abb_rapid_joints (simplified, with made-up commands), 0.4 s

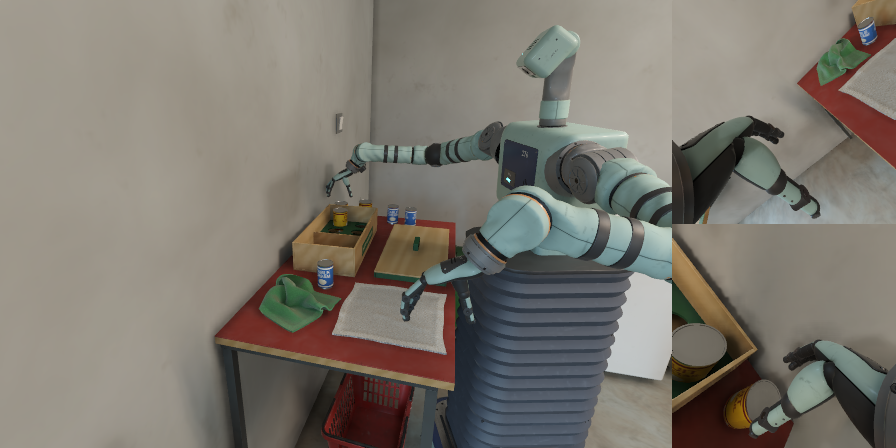R joints 32 67 -18 65 87 -65 17, 542 -563 123, 0 0 -100, 99 -12 0, 81, tips 13 -7 104, 18 87 105, 3 85 105. L joints -7 79 19 109 103 -76 23, 406 471 212, 0 0 -100, -98 20 0, 81, tips 13 10 103, 18 -89 104, 3 -90 105. Torso joints 317. Base. Camera 577 1002 564, -1 -94 -34, -100 1 0
T_ROB_R: MoveAbsJ [32.2,67.2,-17.5,64.9,86.7,-64.7,16.9], v10, fine, tool0;
T_ROB_R: g_MoveTo 80.6;
T_ROB_R: Set_thumb [12.6,-7.4,104.2];
T_ROB_R: Set_index [17.7,87.0,104.9];
T_ROB_R: Set_middle [2.8,85.0,105.4];
T_ROB_L: MoveAbsJ [-7.2,79.1,19.0,108.7,103.0,-76.1,23.1], v10, fine, tool0;
T_ROB_L: g_MoveTo 80.6;
T_ROB_L: Set_thumb [12.8,10.4,103.3];
T_ROB_L: Set_index [17.8,-89.1,104.2];
T_ROB_L: Set_middle [3.5,-89.6,105.2];
Set_torso [317.3];
Set_base [0.0,0.0,0.0];

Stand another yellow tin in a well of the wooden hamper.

T_ROB_R: MoveAbsJ [32.3,66.7,-17.6,63.8,86.4,-64.1,15.8], v20, fine, tool0;
T_ROB_R: g_MoveTo 80.0;
T_ROB_R: Set_thumb [12.7,-7.4,104.5];
T_ROB_R: Set_index [17.8,85.3,105.5];
T_ROB_R: Set_middle [2.9,85.2,105.4];
